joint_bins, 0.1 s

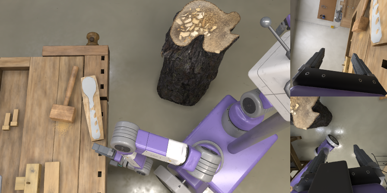R joints 20 -13 -39 107 -20 67 -20, 135 -530 1105, 0 0 -100, -57 -82 0, 94. L joints 17 58 -34 137 -9 -114 99, 405 418 935, 91 41 0, 0 0 -100, 86. Torso joints 239. Camera 102 428 2371, 21 -22 -95, -72 -70 0

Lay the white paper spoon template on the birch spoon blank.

done
